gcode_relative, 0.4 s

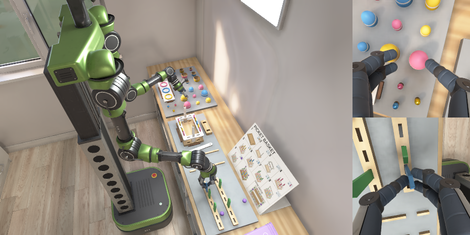R 431 -384 867, -12 -11 -99, -99 1 12, 3, tips 0 -12 146, 12 8 147, -12 8 147. L 530 366 904, 45 18 -87, 16 -98 -12, 43, tips 0 31 145, 12 -30 146, -12 -29 146. Base. Camera 178 -983 2070, 13 69 -71, 96 -26 -7

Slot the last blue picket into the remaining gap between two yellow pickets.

T1 G91 G1 X-0.1 Y0.3 Z6.5 A0.0 B0.0 C0.0 S0.0
T1 M100 (thumb) 0.0 5.5 -2.2
T1 M100 (index) 0.0 -4.1 -1.2
T1 M100 (middle) 0.0 -4.2 -1.2
T2 G91 G1 X0.0 Y0.0 Z0.0 A0.0 B0.0 C0.0 S43.7
